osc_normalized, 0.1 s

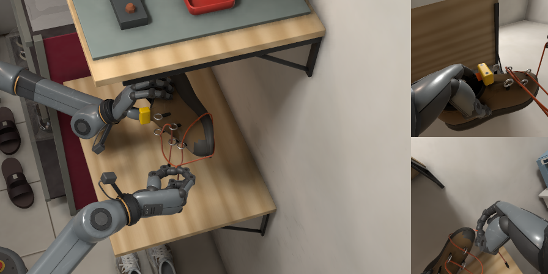R 622 -264 347, 62 75 -22, 77 -64 -2, 0, tips 17 39 107, 24 49 108, 6 45 64, -14 43 56. L 667 -48 292, 90 -43 0, -5 -10 -99, 58, tips 18 -9 124, 27 -81 125, 6 -86 125, -16 -88 121. Camera 324 -1005 1558, 25 53 -81, 93 -36 5

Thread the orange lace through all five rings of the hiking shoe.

[-0.062, 0.049, 0.100, 0.021, -0.009, 0.015, 1.00, 0.000, 0.000, 0.000, 0.000, 0.000, 0.000, 0.000, 0.000, 0.000, 0.000, 0.000, 0.000, 0.008, -0.004, -0.071, 0.031, -0.016, 0.002, 0.11, 0.000, 0.000, 0.000, 0.000, 0.000, 0.000, 0.000, 0.000, 0.000, 0.000, 0.000, 0.000]
